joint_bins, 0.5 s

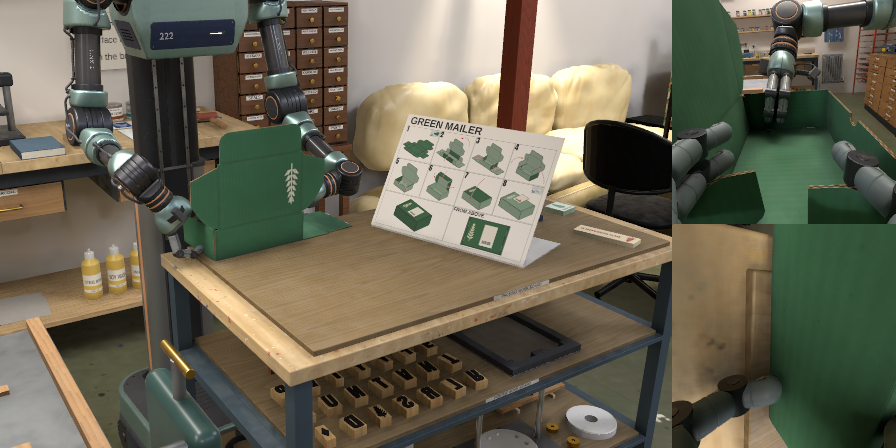R joints 0 7 87 43 -78 -99, 449 -150 26, 16 57 -80, -12 82 56, 9, tips 0 -10 127, 12 17 131, -12 16 133. L joints 7 4 61 88 -88 -28, 423 37 93, 2 -99 -11, -99 -1 -11, 75, tips 0 46 146, 12 -47 147, -12 -46 147. Torso joints 911. Base. Camera 1881 -806 636, -77 55 -33, 58 82 0

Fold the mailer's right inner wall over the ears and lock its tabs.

102 122 151 113 171 106 0 128 128 129 128 128 127 128 127 126 129 128 127 128 128 128 160 128 128 128 128 128 128 128 128 128 128 128 128 128
